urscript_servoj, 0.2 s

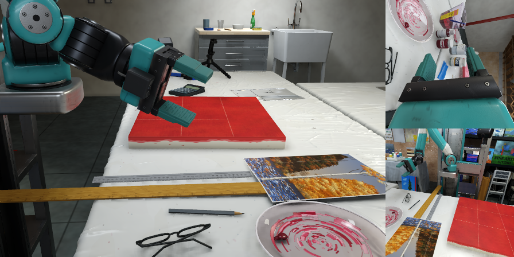R joints 69 32 143 -60 -34 29, 553 -393 261, 88 -31 -37, 31 -22 92, 66. Torso joints 661. Camera 511 -900 389, 8 94 -33, 100 -8 1
servoj([1.2105, 0.5571, 2.5006, -1.0418, -0.6009, 0.4986])
rq_move(76)
set_torso([0.661])

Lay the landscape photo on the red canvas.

servoj([1.1147, 0.5680, 2.4742, -0.9252, -0.6314, 0.2969])
rq_move(84)
